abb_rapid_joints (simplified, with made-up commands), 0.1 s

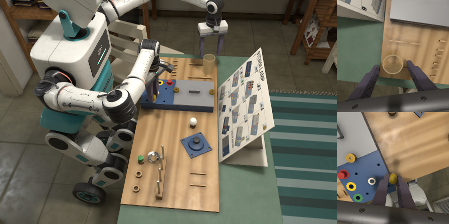R joints 106 19 -93 109 -75 88 -66, 359 -27 114, -1 -1 -100, -42 -91 1, 21. L joints 108 38 -106 67 105 -90 -42, 572 297 122, 0 0 -100, -93 -36 0, 75. Torso joints 256. Base. Camera 604 -866 1049, -13 63 -77, 98 19 -2
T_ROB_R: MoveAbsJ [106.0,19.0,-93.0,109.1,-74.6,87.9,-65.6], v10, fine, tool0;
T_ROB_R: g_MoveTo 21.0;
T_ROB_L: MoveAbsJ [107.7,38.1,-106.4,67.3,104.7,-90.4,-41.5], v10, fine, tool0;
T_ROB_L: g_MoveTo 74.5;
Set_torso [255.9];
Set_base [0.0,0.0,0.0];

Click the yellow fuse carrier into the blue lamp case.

T_ROB_R: MoveAbsJ [105.1,8.0,-92.0,100.6,-75.1,87.7,-66.4], v500, fine, tool0;
T_ROB_R: g_MoveTo 10.1;
